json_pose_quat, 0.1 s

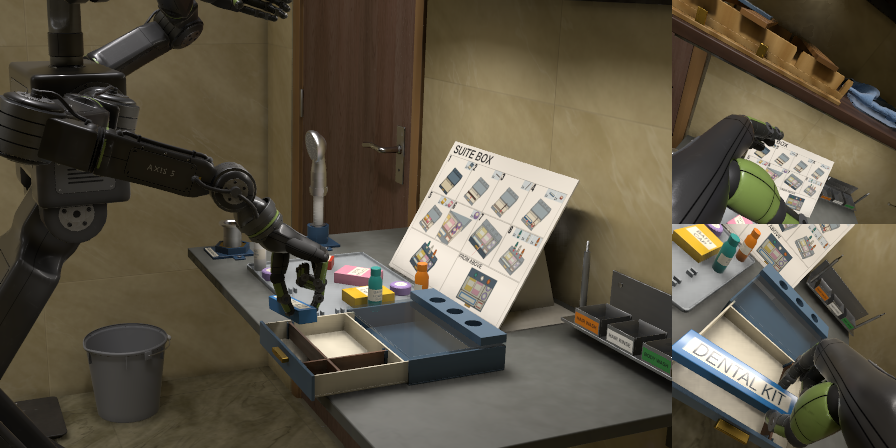R 246 -582 108, 1 -13 -99, 100 -7 2, 14, tips 16 27 124, 16 66 125, 7 45 63, -10 43 56, -22 42 51. L 368 -123 549, 29 -87 -39, -95 -31 -2, 96, tips 15 12 123, 21 -106 124, 4 -106 125, -13 -107 122, -28 -104 102. Camera -328 -1829 598, 44 86 -25, 89 -45 2
{"right": {"position": [0.246, -0.582, 0.108], "rotation": [0.052, 0.730, 0.681, -0.039], "gripper": 0.014, "thumb": [0.016, 0.027, 0.124], "index": [0.016, 0.066, 0.125], "middle": [0.007, 0.045, 0.063], "ring": [-0.010, 0.043, 0.056], "little": [-0.022, 0.042, 0.051]}, "left": {"position": [0.368, -0.123, 0.549], "rotation": [0.316, 0.671, -0.496, 0.452], "gripper": 0.096, "thumb": [0.015, 0.012, 0.123], "index": [0.021, -0.106, 0.124], "middle": [0.004, -0.106, 0.125], "ring": [-0.013, -0.107, 0.122], "little": [-0.028, -0.104, 0.102]}}

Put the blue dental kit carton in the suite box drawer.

{"right": {"position": [0.242, -0.590, 0.100], "rotation": [0.051, 0.729, 0.681, -0.041], "gripper": 0.000, "thumb": [0.018, 0.043, 0.119], "index": [0.018, 0.050, 0.120], "ring": [-0.010, 0.043, 0.055]}, "left": {"position": [0.368, -0.123, 0.550]}}
